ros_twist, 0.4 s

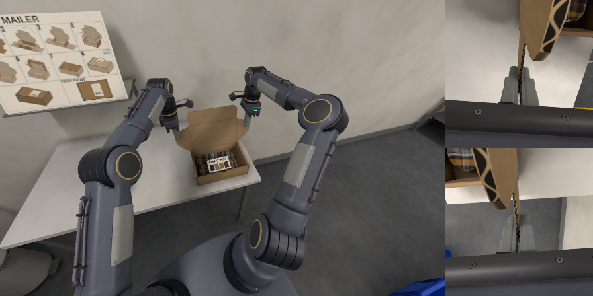R 522 -407 187, -2 6 -100, 98 -17 -3, 2. L 582 -80 186, -5 -4 -100, -98 21 4, 2. Base. Camera 44 -37 665, 60 -30 -74, -45 -90 0

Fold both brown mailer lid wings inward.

right_twist: {linear: {x: -0.050, y: 0.015, z: -0.002}, angular: {x: -0.02, y: -0.11, z: -0.75}}
right_gripper: {position: 0.003}
left_twist: {linear: {x: -0.057, y: 0.004, z: 0.000}, angular: {x: -0.02, y: -0.13, z: 0.75}}
left_gripper: {position: 0.003}
cmd_vel: {linear: {x: 0.000, y: 0.000}, angular: {z: 0.000}}
